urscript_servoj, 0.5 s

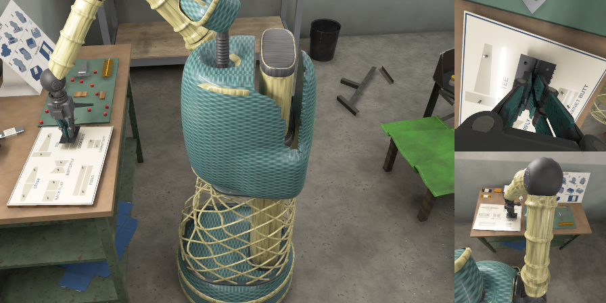R joints 146 -2 25 112 -20 -38 124, 644 -2 67, -1 -1 -100, -100 -7 1, 9. Torso joints 500. Base. Camera -41 1354 1208, 4 -74 -67, -100 -5 0
servoj([2.5474, -0.0368, 0.4335, 1.9607, -0.3523, -0.6589, 2.1692])
rq_move(235)
set_torso([0.500])
set_base([0.000, 0.000, 0.0000])

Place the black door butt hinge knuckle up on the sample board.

servoj([2.5380, -0.0437, 0.4310, 1.9613, -0.3507, -0.6451, 2.1704])
rq_move(255)
